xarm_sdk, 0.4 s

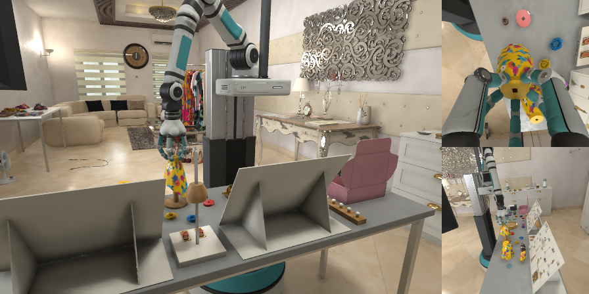R 254 -402 210, 0 0 -100, 41 -91 0, 39, tips 0 -28 147, 27 -9 146, 16 23 147, -15 21 146, -29 -9 146. Base. Camera 1229 -603 493, -90 37 -24, 38 92 1
arm.set_servo_cartesian([254.0, -402.3, 209.5, 180.0, 0.0, 24.4])
arm.set_gripper_position(207)
arm.move_thumb(0.0, -27.9, 146.5)
arm.move_index(26.8, -9.1, 146.0)
arm.move_middle(16.2, 23.2, 146.7)
arm.move_ring(-15.1, 20.8, 146.0)
arm.move_little(-29.0, -9.2, 146.0)
base.move(0.0, 0.0, 0.0)

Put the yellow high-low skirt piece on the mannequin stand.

arm.set_servo_cartesian([253.5, -402.3, 279.3, 180.0, 0.1, 17.0])
arm.set_gripper_position(128)
arm.move_thumb(0.0, -14.2, 140.7)
arm.move_index(9.9, -3.3, 137.8)
arm.move_middle(4.7, 5.8, 137.1)
arm.move_ring(-5.1, 6.8, 137.9)
arm.move_little(-11.4, -3.8, 137.7)
base.move(0.0, -0.2, 0.0)
